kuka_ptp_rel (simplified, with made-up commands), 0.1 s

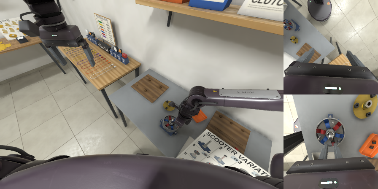R joints 97 52 -124 119 -62 -10 -78, 368 -218 145, 0 0 -100, 79 -61 0, 19. L joints -17 146 34 99 -83 52 129, 449 280 530, 0 0 -100, 0 100 0, 110. Torso joints 900. Base. Camera 130 4 754, 61 3 -79, 6 -100 0

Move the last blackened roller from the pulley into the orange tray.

R: PTP_REL {A1 -0.65, A2 -0.16, A3 -0.44, A4 -0.53, A5 0.93, A6 -0.67, A7 -1.92}
L: PTP_REL {A1 0.04, A2 -0.03, A3 0.01, A4 0.05, A5 -0.01, A6 -0.01, A7 0.02}
